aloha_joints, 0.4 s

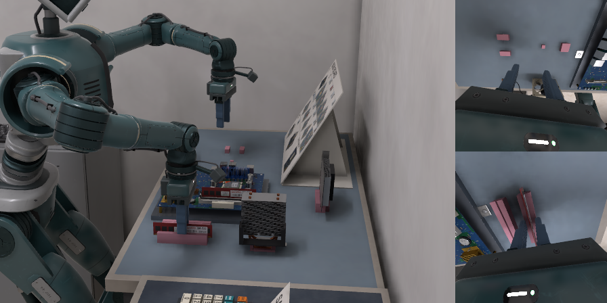R joints 104 65 -121 126 -96 72 -114, 354 -269 39, 0 0 -100, -11 -99 1, 18. L joints 101 57 -101 108 95 -86 33, 441 264 124, 0 0 -100, -29 -96 0, 49. Torso joints 345. Base. Camera 448 -1676 708, 0 94 -33, 100 0 0
[1.761, 1.001, -1.771, 1.881, 1.652, -1.502, 0.573, 0.44, 1.814, 1.138, -2.119, 2.192, -1.682, 1.251, -1.987, 0.17, 0.345, 0.000, 0.000, 0.000]

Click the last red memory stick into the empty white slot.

[1.761, 1.001, -1.771, 1.881, 1.652, -1.502, 0.573, 0.44, 1.816, 1.138, -2.118, 2.192, -1.681, 1.253, -1.988, 0.00, 0.345, 0.000, 0.000, 0.000]
